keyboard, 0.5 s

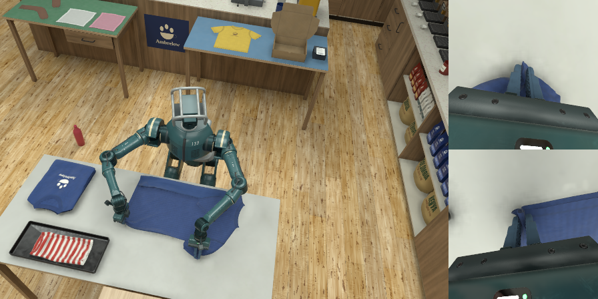R -448 1804 1003, 0 100 -1, 19 1 98, 11. L -16 1801 804, -8 91 -41, -99 -1 17, 10. Base. Camera 2618, 5 75 66, 100 -7 0

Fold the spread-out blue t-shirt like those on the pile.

R> d1 r1 w4 x9 L> a2 x3
